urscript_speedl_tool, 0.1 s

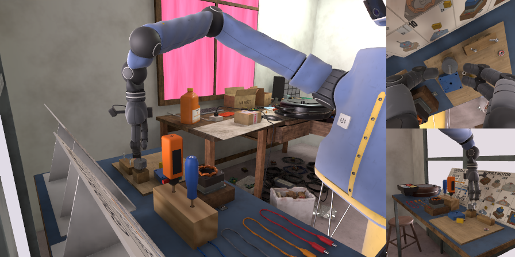R -182 288 767, -1 100 4, -11 -4 99, 48, tips 0 -36 159, 15 34 160, -15 35 160. Base. Camera 401, 0 26 97, 100 0 0

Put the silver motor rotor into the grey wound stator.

speedl(in_tool([-0.002, -0.011, 0.068, 0.00, 0.00, 0.00]), a=5)
rq_move(174)
set_thumb([0.000, 0.000, 0.000])
set_index([0.000, 0.000, 0.000])
set_middle([0.000, 0.000, 0.000])
set_base([0.000, 0.000, 0.00])
